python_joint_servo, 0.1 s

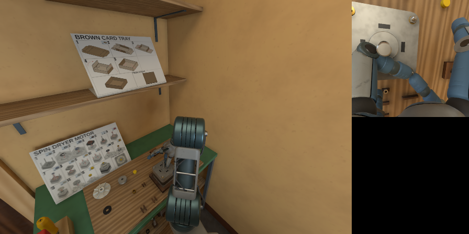R joints -6 37 11 120 -36 48 14, 550 -9 99, 13 39 -91, 95 -31 0, 2, tips 0 -10 128, 98 0 155, 0 10 128, -102 0 154. Torso joints 581. Base. Camera 24 128 728, 80 -33 -50, -38 -93 0
arm.servo_j([-0.100, 0.650, 0.199, 2.103, -0.633, 0.833, 0.243])
arm.gripper.move(0.002)
arm.move_thumb(0.000, -0.010, 0.128)
arm.move_index(0.098, 0.000, 0.155)
arm.move_middle(0.000, 0.010, 0.128)
arm.move_ring(-0.102, 0.000, 0.154)
torso.move(0.581)
base.move(0.000, 0.000, 0.000)

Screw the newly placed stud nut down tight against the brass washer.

arm.servo_j([-0.100, 0.648, 0.201, 2.101, -0.633, 0.835, 0.240])
arm.gripper.move(0.000)
arm.move_thumb(0.000, -0.005, 0.123)
arm.move_middle(0.000, 0.003, 0.121)
arm.move_ring(-0.100, 0.000, 0.155)
